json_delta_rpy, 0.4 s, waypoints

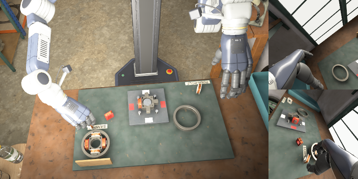R 573 -294 885, 0 0 -100, 52 85 0, 30, tips 15 16 124, 15 77 126, 6 43 74, -10 41 66, -21 39 60. L 575 153 1108, 0 0 -100, -100 0 0, 96, tips 15 12 123, 21 -106 124, 4 -106 125, -13 -107 122, -28 -104 102. Camera 923 -97 1644, -53 0 -85, 7 100 -4

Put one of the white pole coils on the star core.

{"right": {"position": {"x": -0.3, "y": 0.3, "z": -30.2}, "rotation": {"roll": 0.0, "pitch": -0.4, "yaw": 0.4}, "thumb": {"thumb_x": -0.1, "thumb_y": 0.2, "thumb_z": 0.0}, "index": {"index_x": 0.0, "index_y": -0.2, "index_z": 0.0}, "middle": {"middle_x": 0.0, "middle_y": 0.1, "middle_z": -0.6}, "ring": {"ring_x": -0.1, "ring_y": 0.0, "ring_z": -0.6}, "little": {"little_x": 0.4, "little_y": 0.0, "little_z": 0.0}}, "left": {"position": {"x": 0.2, "y": -0.1, "z": 0.0}, "rotation": {"roll": -0.1, "pitch": -0.1, "yaw": 0.0}}}
